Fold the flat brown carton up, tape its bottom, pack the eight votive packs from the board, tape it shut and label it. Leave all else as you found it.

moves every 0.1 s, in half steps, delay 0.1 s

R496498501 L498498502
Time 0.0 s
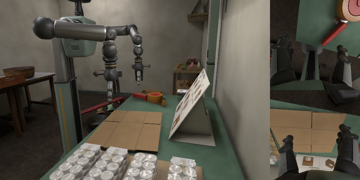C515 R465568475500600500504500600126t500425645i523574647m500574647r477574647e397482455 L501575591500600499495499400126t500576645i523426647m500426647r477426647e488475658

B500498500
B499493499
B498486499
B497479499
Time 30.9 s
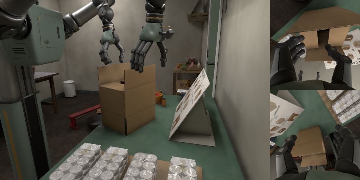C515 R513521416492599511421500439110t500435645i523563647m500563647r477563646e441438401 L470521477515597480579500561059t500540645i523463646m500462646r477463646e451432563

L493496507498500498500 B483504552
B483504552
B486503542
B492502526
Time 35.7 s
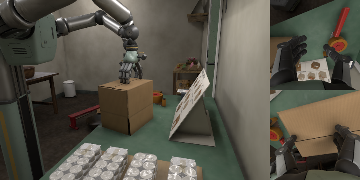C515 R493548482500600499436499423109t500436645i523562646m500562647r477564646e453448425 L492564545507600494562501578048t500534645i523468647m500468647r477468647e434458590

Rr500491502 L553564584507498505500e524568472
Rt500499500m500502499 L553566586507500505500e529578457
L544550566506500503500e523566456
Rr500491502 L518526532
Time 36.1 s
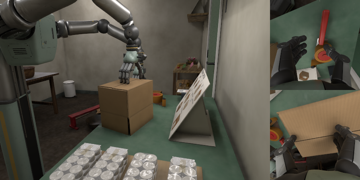C515 R492548482500600499436499423109t500435644i523563646m500562647r477564646e453448425 L505579564501600498562501578048t500534645i523468647m500468647r477468647e439473585

L503506507
Rm500500501
Rm500499501
Rt500501501
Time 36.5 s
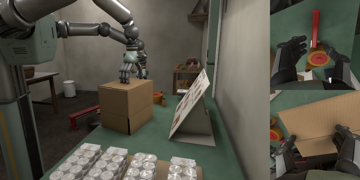C515 R492548482500600499436499423112t500434644i523563646m500564646r477562647e453448425 L507583568500600500562500579048t500534645i523468647m500468647r477468647e440477582

Ri500499501m500499500r500494501
Rm500499500 L496498497
hold
Rt500502500r500495501
Ri500499500r500496501
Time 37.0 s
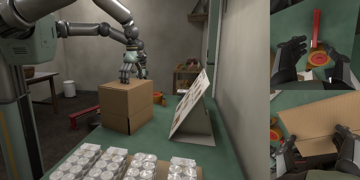C515 R492548482500600499436499423110t500435645i523564647m500563647r477561647e453448425 L507583568501600500562500579048t500534645i523468647m500468647r477468647e440477583

hold
Rr500496501
R498508498r500497501
R498510498i500498500
hold
Rt500502501r500497501
R498512498
Rr500498501
hold
Ri500498501
hold
Rm500499500r500498501
L498502500t500498500i500501500m500501500r500501500
Rt500501500 L498522500502500502500t500495500i500505500m500505500r500505500e504530480
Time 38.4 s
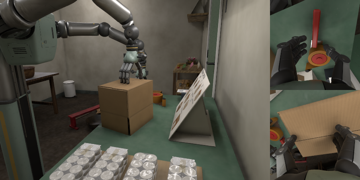C515 R493548482500600500436500423109t500436645i523563647m500563647r477562647e453449425 L507583568501600500562500579048t500534645i523468647m500468647r477468647e440477582

L500546500502498502500t500495500e510550471
L500558500t500495500i500505500m500505500r500505500e508554471
Rr500499500 L500554500t500495500i500505500m500505500r500505500
Ri500497501 L498544500t500495500i500505500m500505500r500505500
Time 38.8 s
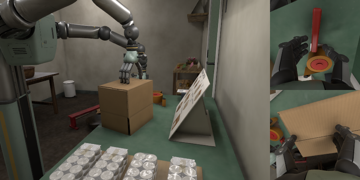C515 R493548482500600499436499423109t500436645i523564647m500563647r477562647e453449425 L507591568499600500561500579039t500530645i523473647m500473647r477473647e441485579

L496530499t500495500i500505500m500505500r500505500
Rt500500501 L498514500t500495500i500505500m500505500r500505500
Lt500495500i500505500m500505500r500505500
Rm500501500 Lt500495500i500505500m500505500r500505500
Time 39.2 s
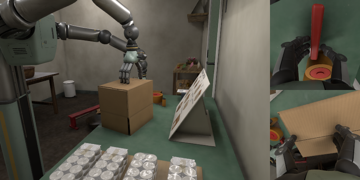C515 R493548482500600499436500423109t500436645i523564647m500563647r477562647e453449425 L507599568499600500561500579028t500524645i523478646m500478647r477478647e442490576

Lt500495500i500505500m500505500r500505500
Lt500495500i500505500m500505500r500505500
Rt500500499 Lt500497500i500505500m500502500r500501500
Lt500495498i500502499m500502499r500503499
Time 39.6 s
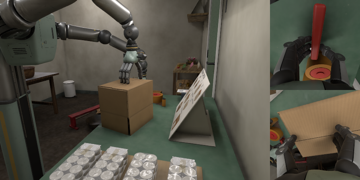C515 R493548482500600499436500423110t500436646i523563647m500563647r477562647e453449425 L507599568500600500561500579019t500520645i523483647m500483647r477482647e442490576

Rr500500501 Lt500485494i500507497m500507497r500508497
Ri500497501 Lt500476489i500511495m500512495r500513495
Lt500474487i500513495m500514495r500515494
L496498497i500514495m500514495
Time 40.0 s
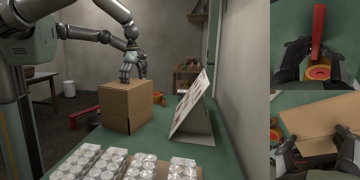C515 R493548482500600499436499423110t500436645i523564647m500563647r477563647e453449425 L507599569499600500561500579016t500518645i523484646m500484646r477483647e442490576

Ri500496500r500500499
Rr500500499
Rt500499501
Ri500496501m500499500
Rr500501501
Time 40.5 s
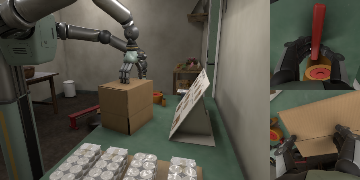C515 R493548482500600499436499423110t500435644i523563646m500563646r477562646e453449425 L507599568499600500561500579016t500518645i523484646m500484646r477484646e442490576

hold
hold
L498496500
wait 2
Rr500501500 L491488492486490508500
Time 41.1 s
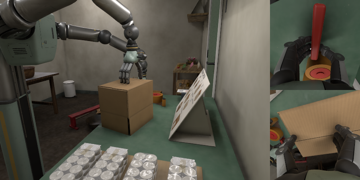C515 R493548482500600500436500423109t500436645i523563646m500563646r477563647e453449425 L507599568499600500561500579016t500518645i523484646m500484646r477484646e442490576

L484480487473478515500
Rt500499499 L483478484468472516500
Ri500497502 L485478485469470514500
L489476486469468512500
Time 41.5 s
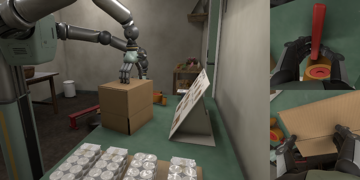C515 R493548482500600500436500423109t500436645i523563646m500563646r477563647e453449425 L505596566491598484549518585016t500518644i523484646m500484646r477483647e442492575

L491480484468468510500
L493482484470466508500
L495484483470466506500
L498484481469464504500
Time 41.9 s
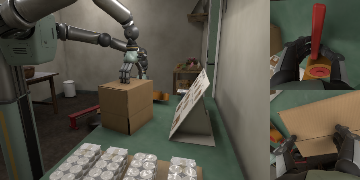C515 R493548482500600499436499423109t500436645i523563647m500563646r477563647e453449425 L504592562490591459524542587016t500518644i523484646m500484647r477484647e440495577

L499486484469464502500
L500488488469466500500
Ri500497500 L502490488468466498500
L506490489468464496500
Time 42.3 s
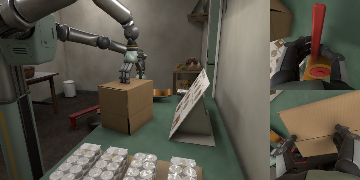C515 R493548482500600499436499423109t500436645i523563647m500563646r477563647e453449425 L505589559501579438500562579016t500518644i523484646m500484647r477484647e435500588

L508490489469466494500
L508492491467466492500
Rt500499501 L507492493467466490500
Rr500501499 L507490495468470488500
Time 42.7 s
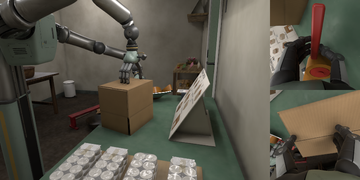C515 R493548482500600499436499423110t500435644i523563646m500563646r477563647e453449425 L507587557522561424484579559016t500517644i523484646m500484647r477484647e422511602

L505488497465472489500
Ri500497501 L503480496465474493500
Rt500499500r500501500 L501468494464476499500
Rr500500501 L497452493464480507500
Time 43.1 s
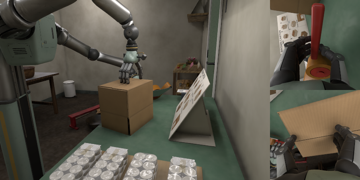C515 R493548482500600499436500423110t500435645i523563646m500563646r477564646e453449425 L509584557542540418478592533016t500518644i523484647m500484647r477484646e408523607

L493440493463484513500
L494430491462486517500
Rr500499500 L492428488461488521500
Rr500498500 L492426488461490521500
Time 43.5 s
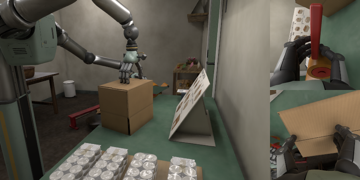C515 R493548482500600499436500423110t500435645i523563646m500563646r477564647e453449425 L509572556550521416465594503016t500518644i523483647m500484646r477485646e399529609

L490428488461490521500
L490426490461488521500t500475488i500516494r500511496
Rt500499499 L492434490464488518500e465526491
L495458493478494510500e481514494
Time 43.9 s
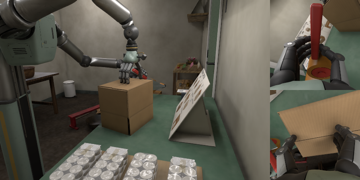C515 R493548482500600499436500423110t500435645i523563646m500563646r477564646e453449425 L507556555555506417450582472016t500518644i523483647m500484646r477485646e391536608

L497484495
Rr500498501
Rt500499500m500500501 L498498498
hold
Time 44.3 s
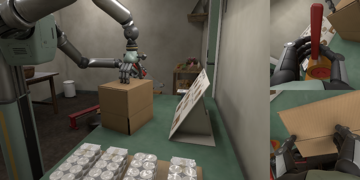C515 R493548482500600499436499423110t500435644i523563646m500563646r477564646e453449425 L506550554557500418447576463016t500518644i523483647m500484646r477485646e388537607

Ri500498502
hold
Rr500497500 L499498496
Ri500497501
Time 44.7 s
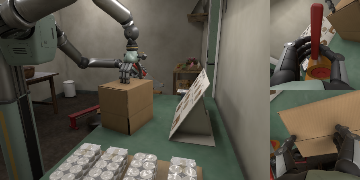C515 R493548482500600499436499423111t500435645i523563647m500563647r477563647e453449425 L506551554557500418447576463016t500518644i523483647m500484646r477485646e388537607

Rr500498500
hold
Ri500497500
R499512496m500499499 L502496498 B499500500
R505512497t500500501r500500501 L508496500 B496500500
R513512496 L515496499 B493500500
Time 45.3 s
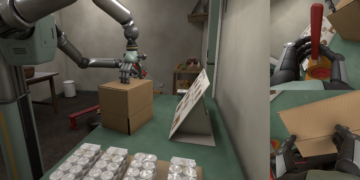C515 R493548482500600499436499423110t500435645i523563647m500563647r477562647e453449425 L507551554557500418447576463016t500518644i523483647m500484646r477485646e388537607

R517512497t500500501r500500501 L516496499 B490500500
R519512498m500501500 L518496501502498498500 B489500500
R517512497r500501500 L518496501 B489500500
R511512498 L515496499 B492500500
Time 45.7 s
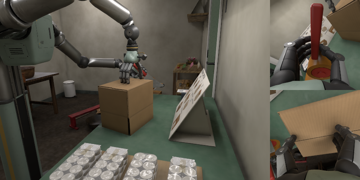C515 R493547482500600500436500423110t500435645i523563647m500563646r477562647e449449427 L507551554558500418447577463016t500518644i523483647m500484646r477485646e388536606

R505512497 B496500500
Rt500501500
R499512494r500502499 L500498498
Rt500501499r500503499
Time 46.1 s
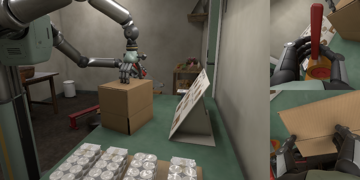C515 R493548483500600500436500423110t500435645i523563647m500563646r477562647e447450428 L506551554558500419447577463016t500518644i523483647m500484646r477485646e388536605

hold
hold
R498498498i500497501r500502500
Re493480513
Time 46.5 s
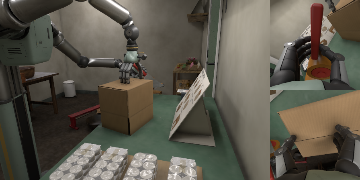C515 R493548482500600499436499423110t500435644i523563646m500563646r477563646e447450428 L507551554558500419447577463016t500518644i523483647m500484646r477485646e388536605

Rr500500501e488464520
Rm500499501e485462524
Rt500500501r500498500e485466526
R496500497i500498501e485468528
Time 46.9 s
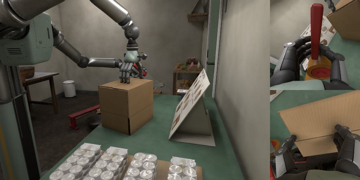C515 R493547482500600499436499423111t500435644i523563647m500564646r477565647e445443432 L507551554558500419447577463016t500518644i523483647m500484646r477485646e388536605

Rm500498501e484470530
Re487478524
hold
Ri500499500
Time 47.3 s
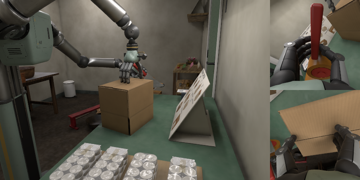C515 R493547482500600499436499423111t500435645i523562647m500564647r477563646e441436438 L507551554558500419447577463016t500518644i523483647m500484646r477485646e388536605

hold
Rt500501500
hold
R498504498m500497500
R498508498
R497508495i500499500
R497508495i500499500
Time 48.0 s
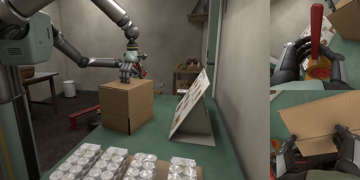C515 R493548483499600499436499423110t500436645i523562647m500564646r477563646e441436439 L507551554558500419447577463016t500518644i523483647m500484646r477485646e388536605

Ri500499500
R499510496i500500501
hold
Ri500500501r500500501
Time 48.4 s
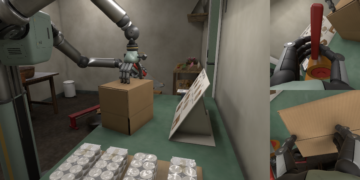C515 R493548483500600499436499423109t500436645i523563646m500563646r477563646e441436439 L507551554558500419447577463016t500518644i523483647m500484646r477485646e388536605

R497510495
Lt500476489i500517493m500514494
Ri500499500m500498501
Rt500499500 Le503492507
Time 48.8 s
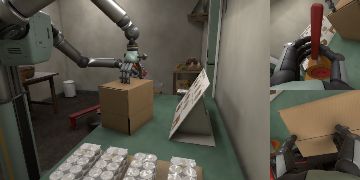C515 R493548483499600498436499423108t500436645i523563647m500562647r477564647e441436439 L507551554558500419447577463016t500518644i523484646m500484646r477485646e388536605

R497510495502500498500 Le501482518
Rm500499501 Le499474524
Le501472525
Le502472523
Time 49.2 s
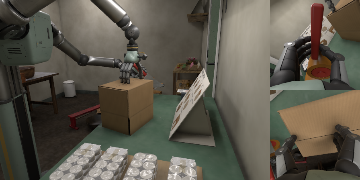C515 R493548483499600498436498423108t500436645i523563647m500562647r477563647e441436439 L507550554558500418447577463016t500518645i523484646m500484646r477485646e388532608

Rm500499500r500499500 Le504472521
Le506472520
Rt500499499 L496498497e507474518
Rm500500501 L484486489500502502500e498474520
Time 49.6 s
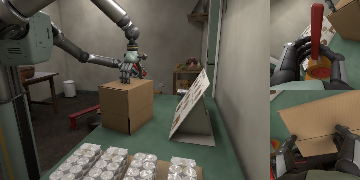C515 R493548483499600498436498423108t500436645i523563647m500562647r477563647e441436439 L507550554558500418447577463016t500518645i523484646m500484646r477485646e388526614

L452454464496508509500e476472530
Rt500498500 L423428442493514515500
Rr500498500 L409418434493516517500
L411420434493516517500
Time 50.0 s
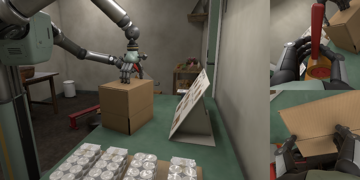C515 R493548483499600498436498423109t500436644i523563647m500563647r477563647e441436439 L495540545552502415438570464016t500518645i523484646m500484646r477485646e382520620

Rr500499500 L413418434492518519500
Rm500501500r500501500 L415420435492518519500
L417420435491518517500
L413420432491518517500e487474516
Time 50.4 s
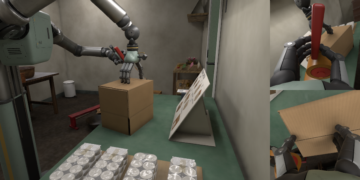C515 R493548483499600498436498423110t500435645i523563647m500562647r477562647e441436439 L476523531540504409425558469016t500518645i523484646m500484646r477485646e374514626

L415420435493516517500
Rt500500501 L415422433492518519500
Rm500501500 L418426427492520519500
L428434421492520519500
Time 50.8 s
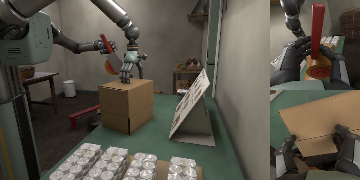C515 R493548483499600498436498423110t500435645i523563647m500562647r477563647e441436439 L457507517528503404414544476016t500518645i523484646m500484646r477485646e372509629

L438446409494522519500
L449458392494522521500
Rt500501499r500501500 L464470381496518522500e595544439
Rm500502500 L472480372496510520500e598544425
